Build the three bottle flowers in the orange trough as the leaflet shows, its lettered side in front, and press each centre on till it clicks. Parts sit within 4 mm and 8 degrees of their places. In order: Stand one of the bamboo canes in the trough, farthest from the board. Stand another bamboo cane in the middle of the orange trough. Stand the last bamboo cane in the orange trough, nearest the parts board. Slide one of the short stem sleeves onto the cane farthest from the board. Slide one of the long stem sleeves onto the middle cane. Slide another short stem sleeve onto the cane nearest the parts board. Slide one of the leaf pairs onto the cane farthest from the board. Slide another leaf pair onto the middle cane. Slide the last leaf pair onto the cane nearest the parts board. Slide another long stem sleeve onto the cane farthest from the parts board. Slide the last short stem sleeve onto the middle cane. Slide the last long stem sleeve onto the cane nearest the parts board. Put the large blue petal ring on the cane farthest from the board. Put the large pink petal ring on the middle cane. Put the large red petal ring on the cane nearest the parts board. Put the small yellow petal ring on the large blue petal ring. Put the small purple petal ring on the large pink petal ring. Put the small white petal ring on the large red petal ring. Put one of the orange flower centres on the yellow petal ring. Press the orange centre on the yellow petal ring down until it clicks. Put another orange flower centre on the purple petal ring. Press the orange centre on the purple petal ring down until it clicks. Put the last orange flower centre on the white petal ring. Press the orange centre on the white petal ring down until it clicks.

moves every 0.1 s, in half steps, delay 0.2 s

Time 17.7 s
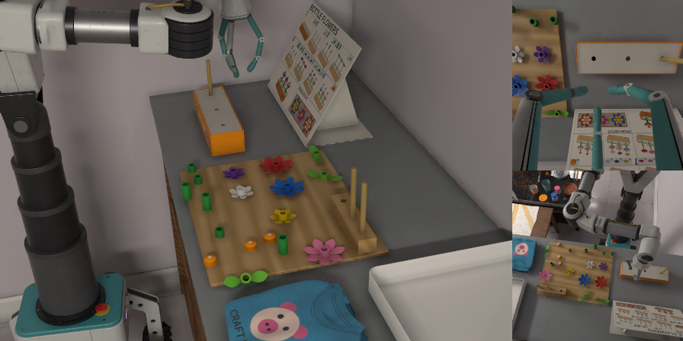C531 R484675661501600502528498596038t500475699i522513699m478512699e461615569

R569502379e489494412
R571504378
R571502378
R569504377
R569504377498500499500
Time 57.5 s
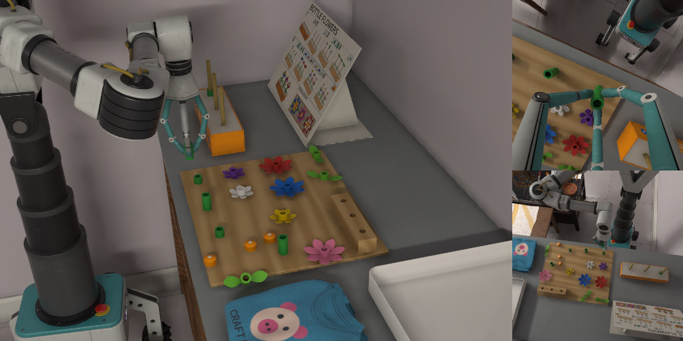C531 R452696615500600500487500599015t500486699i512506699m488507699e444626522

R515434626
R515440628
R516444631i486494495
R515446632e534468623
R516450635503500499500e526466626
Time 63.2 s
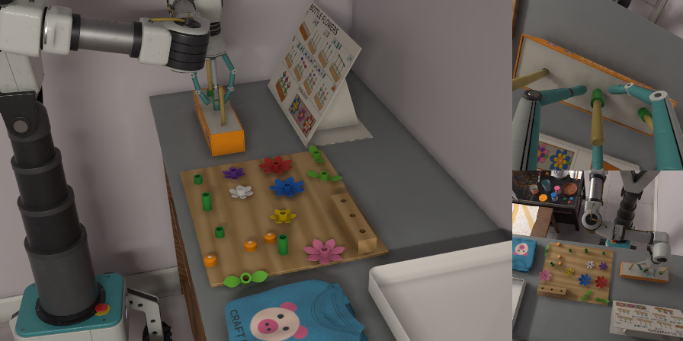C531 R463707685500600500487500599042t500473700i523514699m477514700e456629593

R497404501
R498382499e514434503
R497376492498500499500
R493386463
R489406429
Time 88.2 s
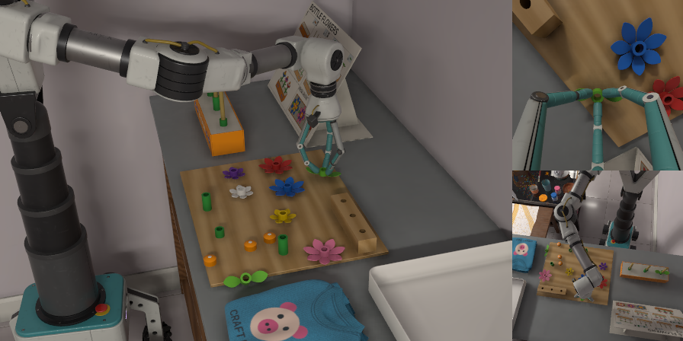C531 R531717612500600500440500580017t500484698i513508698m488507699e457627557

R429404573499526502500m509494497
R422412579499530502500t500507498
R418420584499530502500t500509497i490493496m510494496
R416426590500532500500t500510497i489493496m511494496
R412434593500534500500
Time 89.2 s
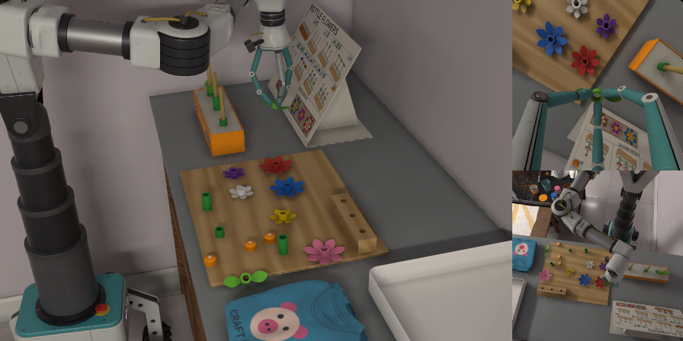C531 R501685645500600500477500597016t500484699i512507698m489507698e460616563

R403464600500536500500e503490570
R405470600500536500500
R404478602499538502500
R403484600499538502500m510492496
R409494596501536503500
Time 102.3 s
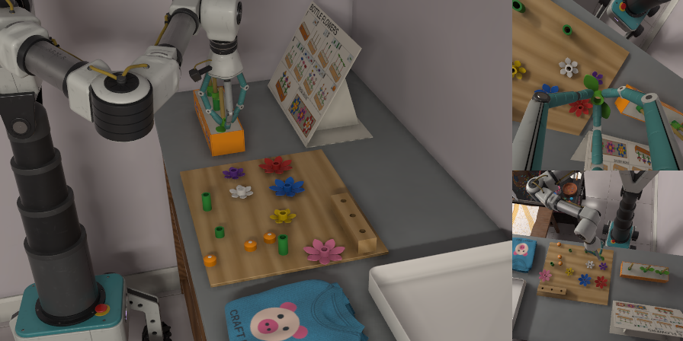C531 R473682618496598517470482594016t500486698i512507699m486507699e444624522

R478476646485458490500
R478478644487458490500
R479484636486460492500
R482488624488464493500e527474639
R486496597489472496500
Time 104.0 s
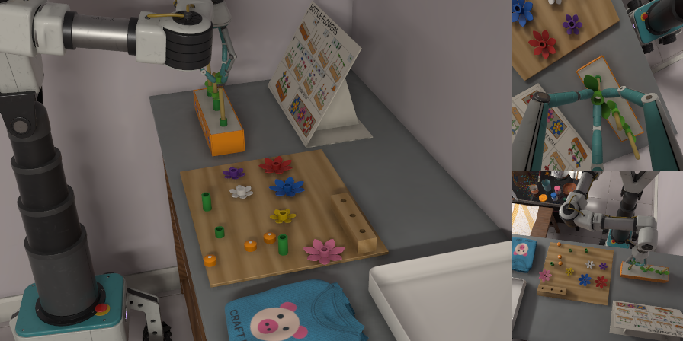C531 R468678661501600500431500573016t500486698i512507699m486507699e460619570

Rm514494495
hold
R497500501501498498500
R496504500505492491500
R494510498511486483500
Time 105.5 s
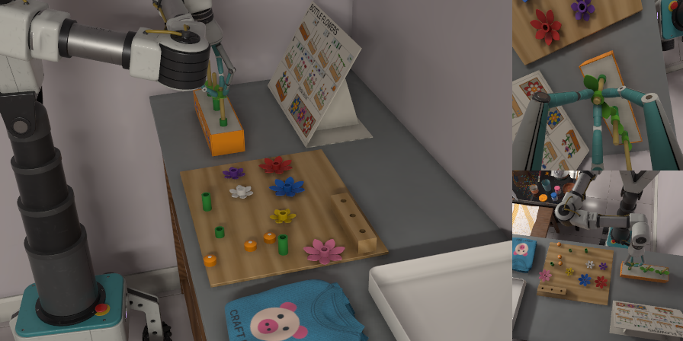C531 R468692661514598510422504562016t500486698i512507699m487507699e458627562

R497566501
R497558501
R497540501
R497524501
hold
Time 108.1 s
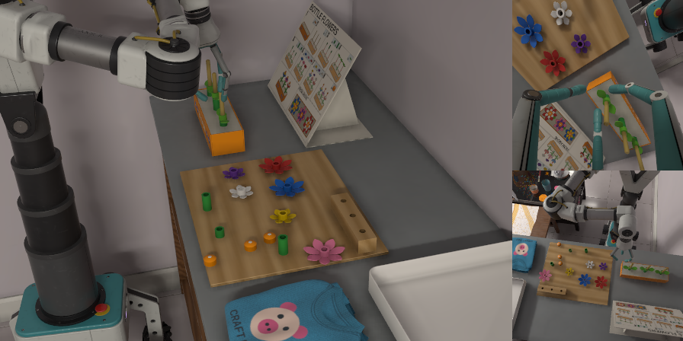C531 R466683637511599508438500578044t500471700i524514699m475514700e454624541

R487558373496538509500
R489562373496536509500
R489564373496536509500
R488566375495536509500e423504399
R490568378495536507500
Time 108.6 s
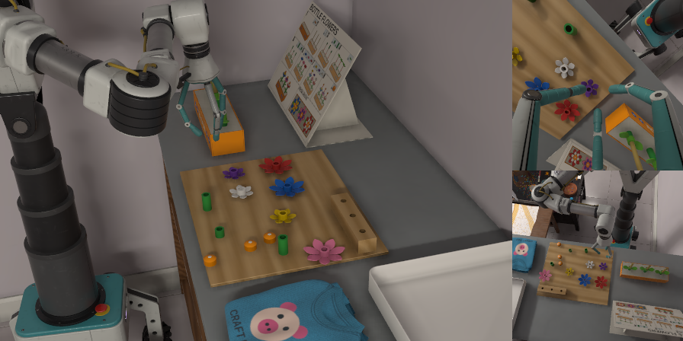C531 R464696610505600504461498592044t500471700i524514699m476514700e440629517

R490566387495532507500
R491562398495528507500
R492550422496522505500
R493538446497516503500
R496522471497510501500
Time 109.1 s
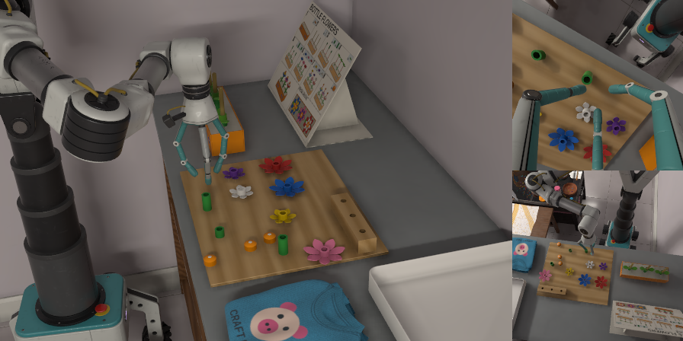C531 R462709586501600501483499599044t500471700i524514699m476514700e426629502

R498510489
hold
hold
hold
R497520503t500503500i498499500m503498500
R497540503t500509500i493496500m508495500
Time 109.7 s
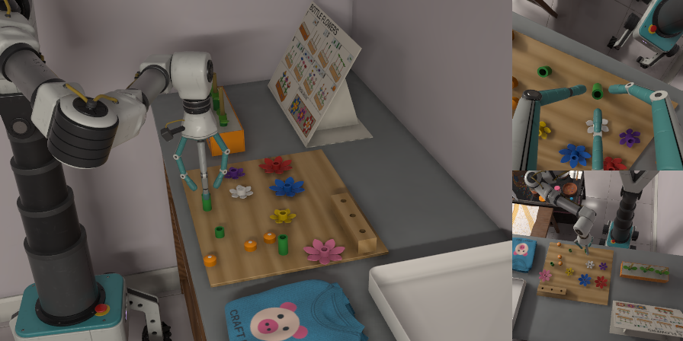C531 R462713582500600500487500599044t500471700i524514699m476514700e423629500

R496550500t500513500i490494500m511494500
R497542501t500511500i490494500m509494500
R497526501t500504498i495497498m506497498
Rt500502500i499499500m502499500
Rt500504499i497498499m504498499
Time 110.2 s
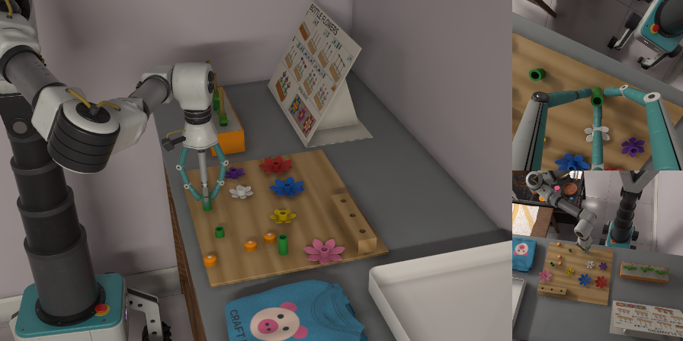C531 R461720582500600500487500599018t500485700i514508699m486508700e423633501

R497498501t500508498i491496498m509495497
R499484504t500511496i486492495m514491494
R499466508t500511496m514491494
R498438527t500510497
R496420548
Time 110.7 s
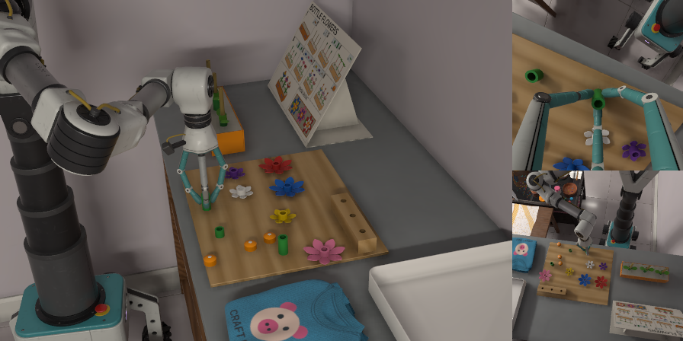C531 R461719582500600500487500599015t500487699i512507699m488508699e423633501

R494408575i487494495e551480539
R493410594e566482558
R493414611
R492422619
R493430624
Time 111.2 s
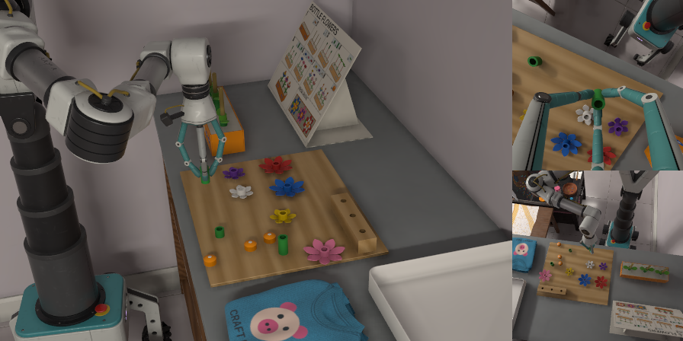C531 R461704595500600500487500599015t500487699i512507699m488508699e434629510

R492434626
R493438628
R490442629
R492444632
R491448634e550470620
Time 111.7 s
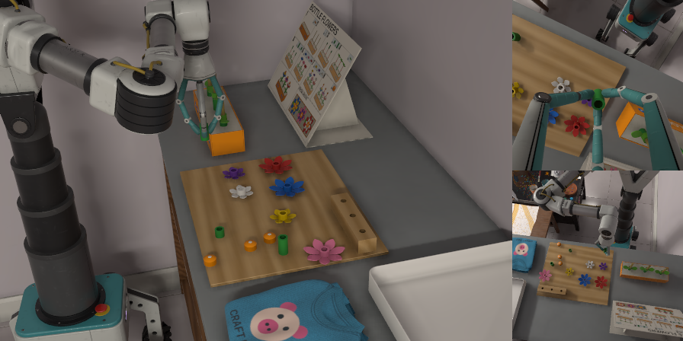C531 R460690620500600500487500599015t500487699i512507699m487508699e450628534

R491452634e546442619
R491454634e538442624
R493456635e527448622
R490460636e516466629
R491462638503500499500
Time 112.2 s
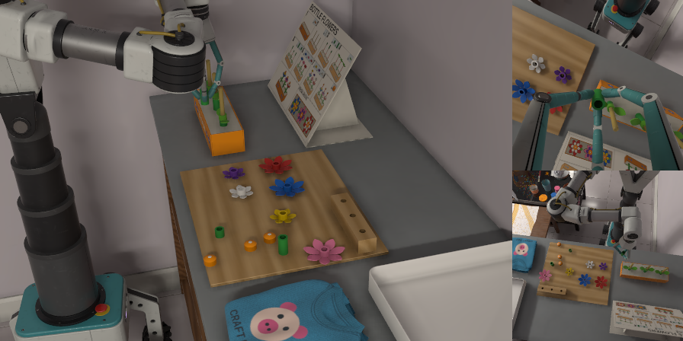C531 R459680648500600499487501599015t500487699i512507699m487507699e460619561

R491464638
R491468638
R491470638
R490476640
R491482638i486494495m514491494
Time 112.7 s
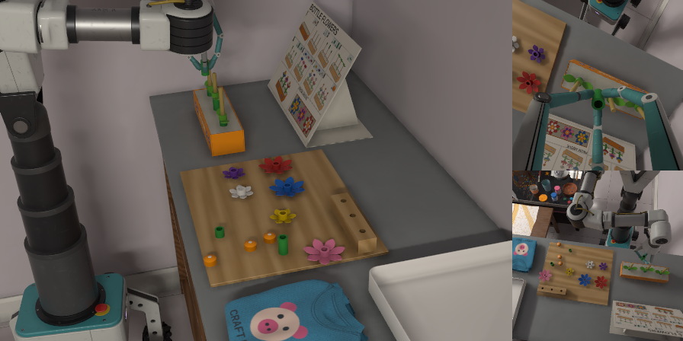C531 R458673676500600500487500599015t500487699i512507699m487507699e459613589

R490490631
R491498617
R492508591
R496512565
R496510537
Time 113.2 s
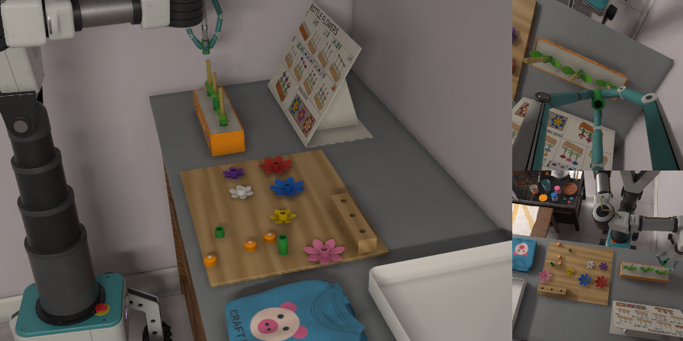C531 R457671705500600500487500599015t500487699i512508699m487507699e452610614

hold
hold
hold
hold
hold
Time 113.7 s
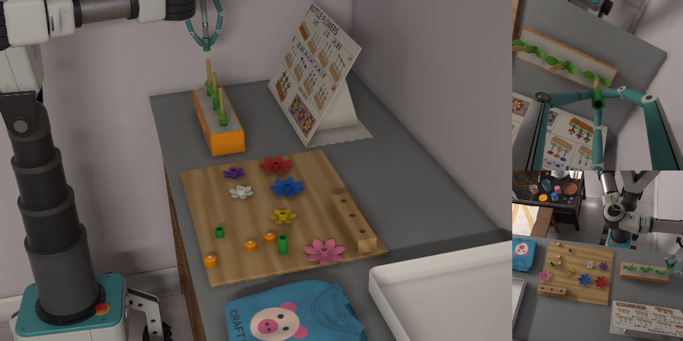C531 R457673710500600500487500599015t500487699i512508699m487507699e449611619

hold
R499498497
hold
R499498497
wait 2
R497510497
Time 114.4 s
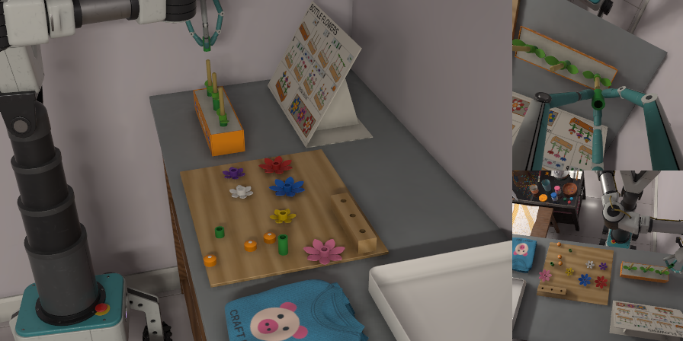C531 R457673710500600500487500599015t500487699i512508699m487507699e450611618

R496524494503500499500
R497532492
R498532495e504514489
R499528497
R497526501
R497534501
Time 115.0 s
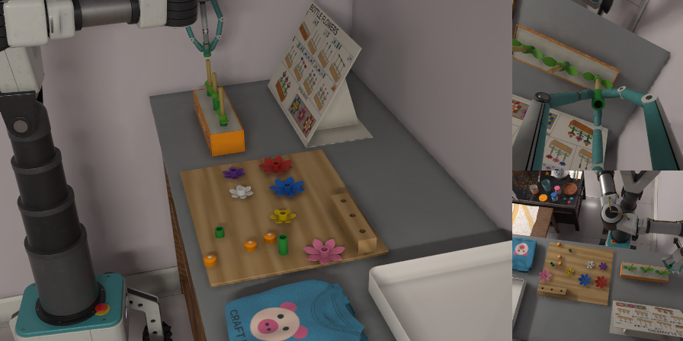C531 R457678709501600501487499599015t500487699i512508699m487507699e450614616

R498548499
R498564499
R496574500t500509498m515492494
R496574500
R496566500
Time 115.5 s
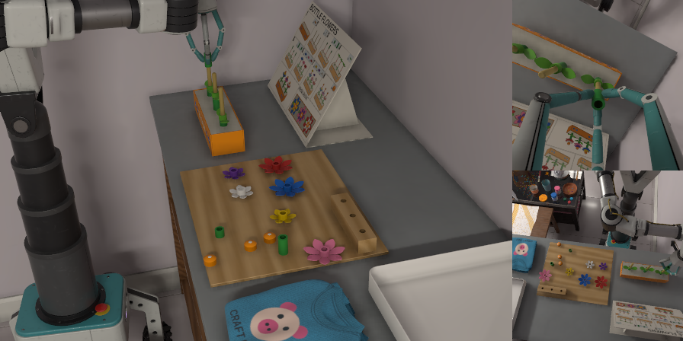C531 R457687709500600501487499599015t500487699i512508699m487507699e450619616

R498548499
R498528499
Rt499508498i488494496m514492495
Rt499507498i488495496
Ri489495496m513493495
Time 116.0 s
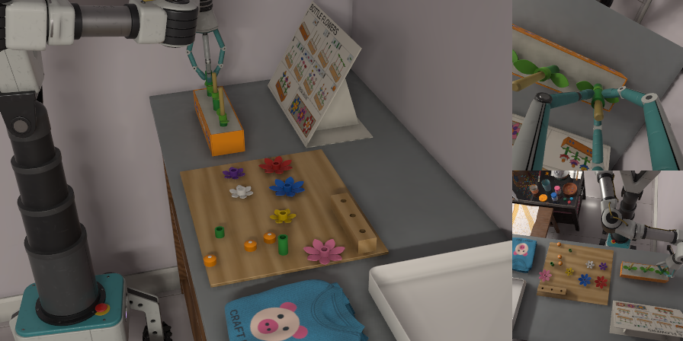C531 R457699709500600501487499599015t500487699i512508699m487508699e449625616

Ri490495497
Rt499506498i490496497m512493496
Ri491496497
Rt500504499i493497498m508495497
Rt500501499i498499499m502499499
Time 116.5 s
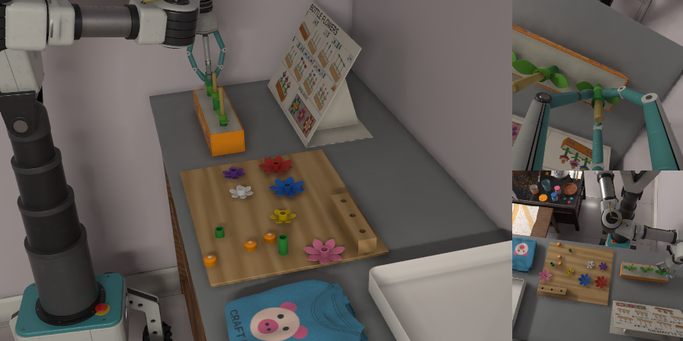C531 R457699709501600501487499599015t500487699i512508699m487508699e449625616

Rt500499500i501500500m499500500
Rt500499500i501501500m499501500
Rt500498500i502501500m499501500
Rt500497500i502501500m498501500
Rt500493500i505503500m495503500
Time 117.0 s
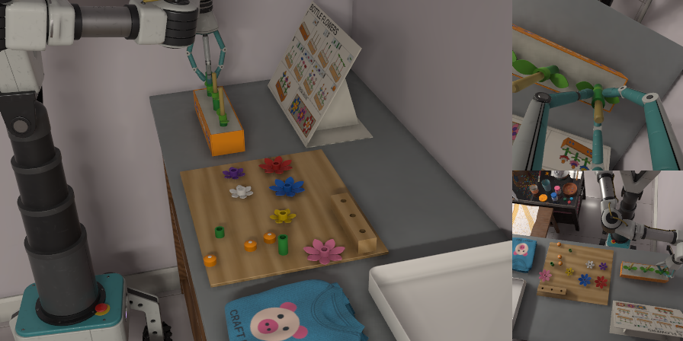C531 R457699709501600501487499599019t500485699i514509699m485509700e449625616

Rt500489500i509505500m491505500
Rt500491500i507504500m493504500
hold
hold
Ri501500500
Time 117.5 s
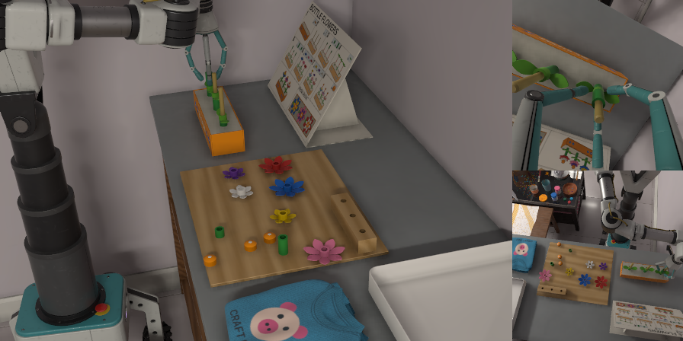C531 R457699709501600501487499599040t500473699i523514699m477514700e449625616

hold
R497496501
R497490501
R497474501
R498456499
R498426499e509458499
R498402495e512444496
R499388474
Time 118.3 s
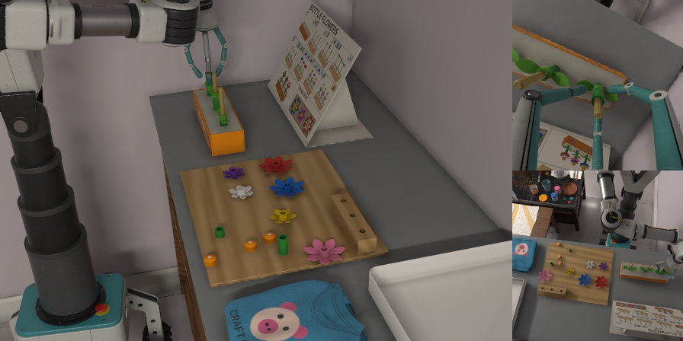C531 R457695709501600501487499599042t500473699i524514699m477514700e449622616

R502394445
R508418409
R512446382
R512474365
R510492358
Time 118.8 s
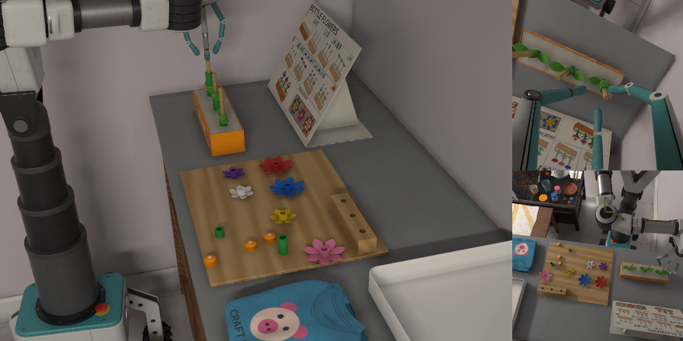C531 R458674697501600502487498599042t500473699i524514699m477514700e456613604

R510504358e525510364
R510512358
R511520361
R511524361
R511528362
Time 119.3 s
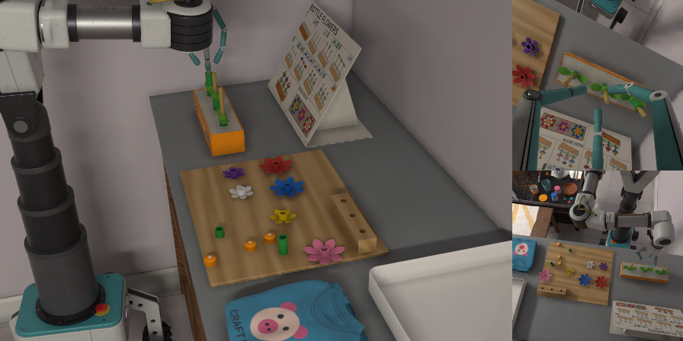C531 R460674670501600502487498599042t500473699i524514699m477514700e461615574

R510532364497500501500
R510534364
R509536366
R511538367497500501500
R511540367
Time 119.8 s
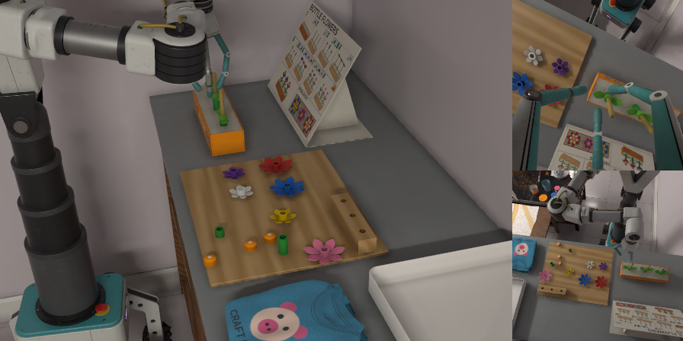C531 R463681641501600502487498599042t500473699i524514699m477514700e456620546

R511544367e441510376
R511544367e434504378
R508546368e426504381
R510548369498500499500e421502388
R510550369
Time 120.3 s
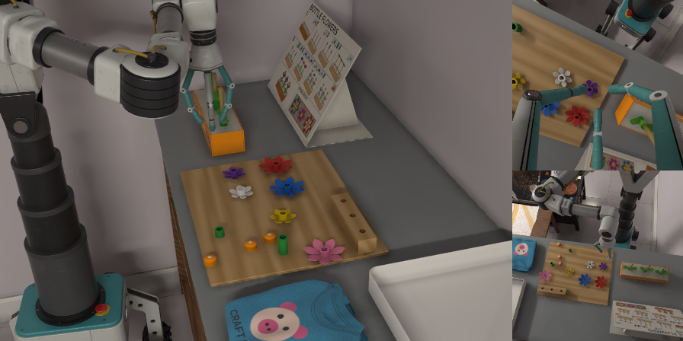C531 R466691610500600501487499599042t500473699i524514699m477514700e444622520

R510552371
R510554371
R510556371
R511558373
R509560377498500499500
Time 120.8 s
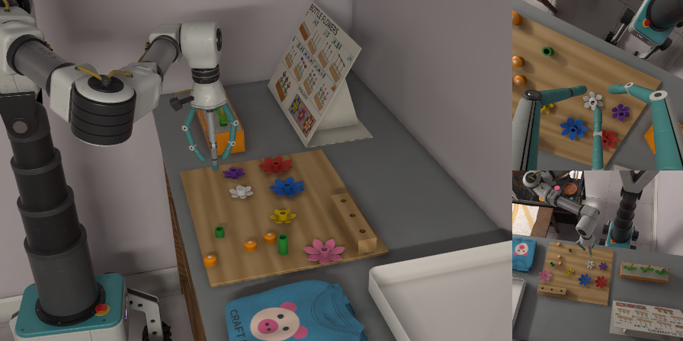C531 R468701585500600501487499599042t500473699i524514699m477514700e426623500

R510562386
R507560400
R506550423498500499500
R503536448
R500520472
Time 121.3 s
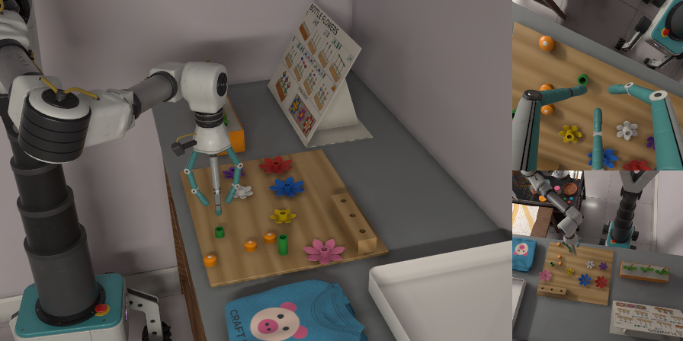C531 R470714560500600501487499599042t500473699i524514699m477514700e412622490

hold
hold
hold
hold
hold
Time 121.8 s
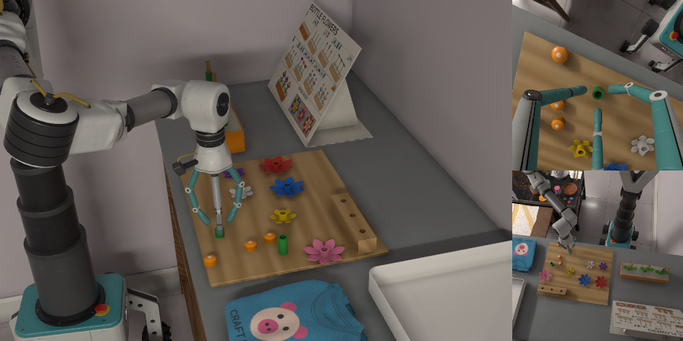C531 R470718555500600500487500599042t500473699i524514699m477514700e411622489

hold
R499498504
R498498506
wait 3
R497500501m501499500
R497514501t500506500i495497500m506496500
R497530501t500512500i490494500m510494500
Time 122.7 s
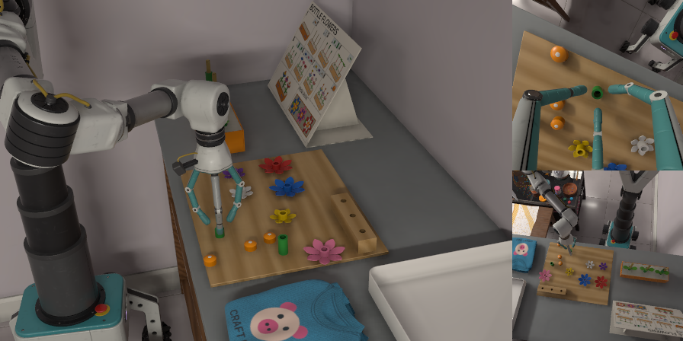C531 R470718556500600500487500599042t500473699i524514699m477514700e411622490

R497532501t500512500i490494500m510494500e505504504
R497522501t500505500i496498500m505497500
hold
Rt500504498i495497498m505497497
Rt500509497i489494496m511494496
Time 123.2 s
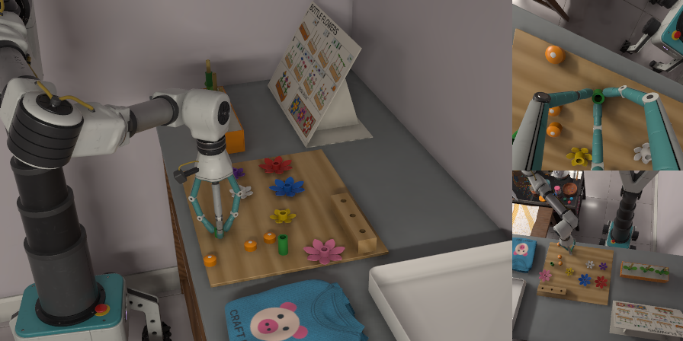C531 R470723555500600500487500599019t500484700i515509699m487508700e412623490

R499496502t500511497i486492495m514492495
R499482504t500510497i486492495
R498464510
R496438526
R494420549
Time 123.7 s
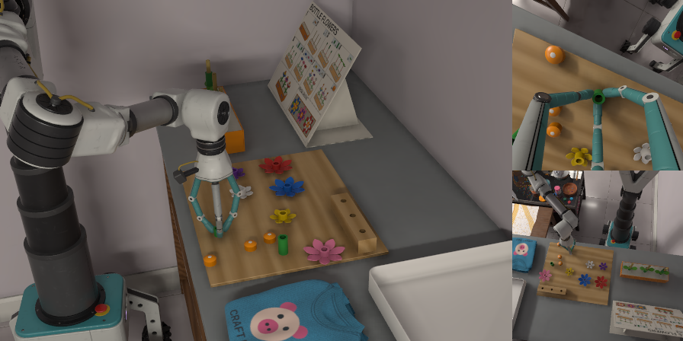C531 R470721556500600500487500599015t500487699i514508699m489506699e412622490

R494410577
R491412600
R492418615
R491426623
R489432627e580500565
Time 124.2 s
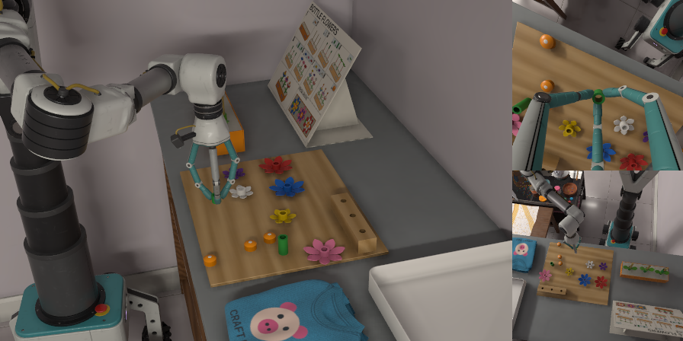C531 R469705571501600500487500599015t500487699i514508699m489506699e420621495

R488438630e582498575
R490442631e583494584
R489446633
R489450633
R488452635
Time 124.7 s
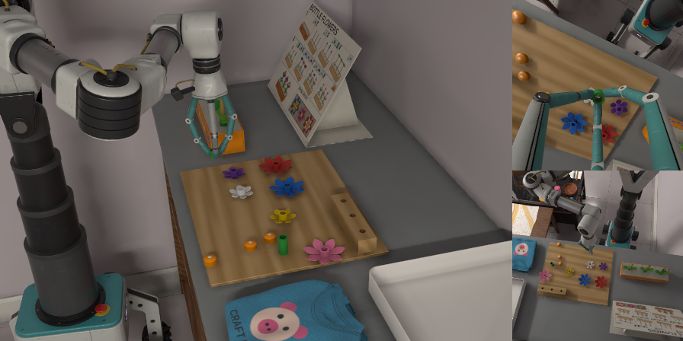C531 R468692598500600500487500599015t500487699i514508699m489506699e438621512

R487456637m512494495
R487458637
R489462639
R489462638e548484624
R487466639e541480626
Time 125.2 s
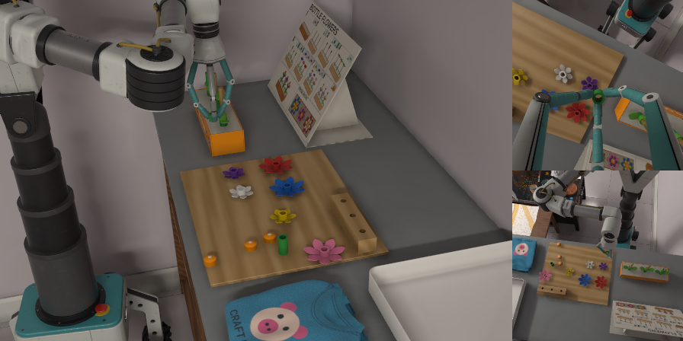C531 R466683626500600500487500599015t500487699i514508699m489507699e453620536

R487468639
R488472641
R488476641
R488480641
R489486639
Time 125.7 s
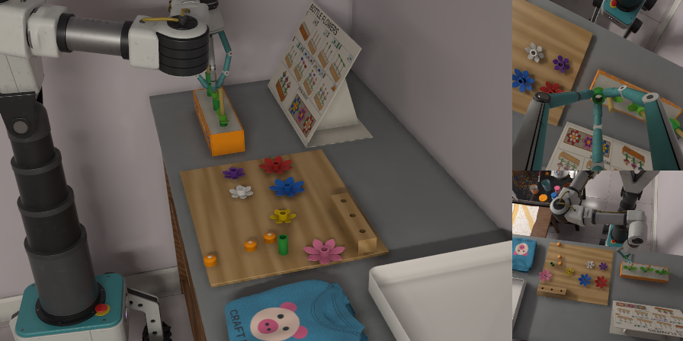C531 R465677658500600499487501599015t500487699i514508699m489507699e460616565

R489494633
R490502620503500499500
R490510593
R492512564i485492494m512495495
R495510535
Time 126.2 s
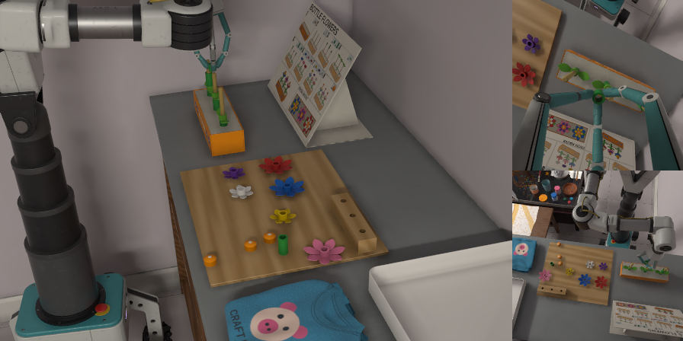C531 R463677681500600500487500599015t500487699i514508699m489507699e459615590

hold
hold
hold
hold
hold
hold
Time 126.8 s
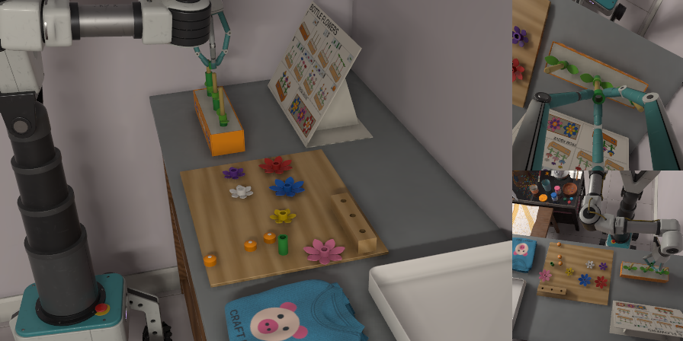C531 R463678685500600500487500599015t500487699i514508699m489507698e458616594

R497500501
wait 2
R500510500497500503500
R502520501495500507500
R504526501
R501526503
R499536502
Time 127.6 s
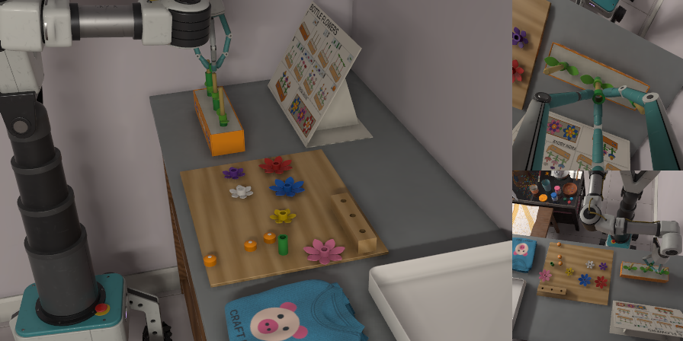C531 R463681685497600499487501599015t500487699i514508699m489507698e458617595

R497552501e497522497
R497566501
R497568501
R497552501
R497530501m511495496
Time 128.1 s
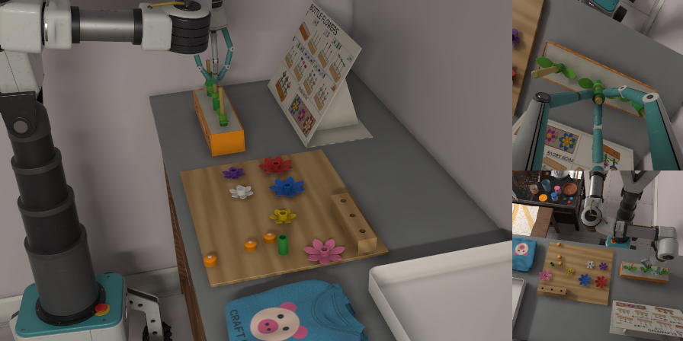C531 R463692685497600498487501599015t500487699i514508699m489507698e457622595

R497512501
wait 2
Rt501506498i488494496m508496497
Rt500502499i496498499m503499499
Rt500499500i501500500m499500500
Rt500499500i501501500m499501500
Rt500498500i501501500m499501500
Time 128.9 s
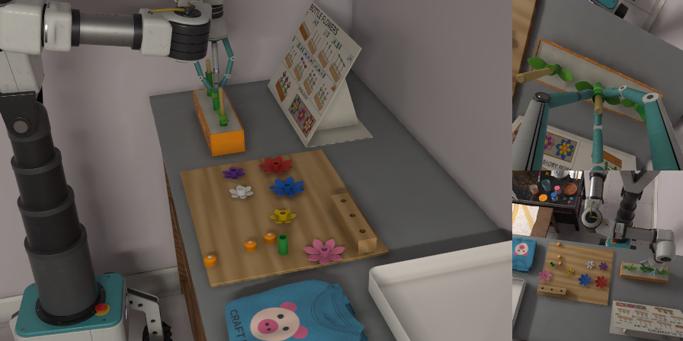C531 R463696685497600499487501599017t500486699i515509699m488508699e457624594

Rt500498500i502501500m498501500
Rt500494500i505502500m495503500
Rt500488500i509505500m489506500
Rt500489501
Rm494503501
hold
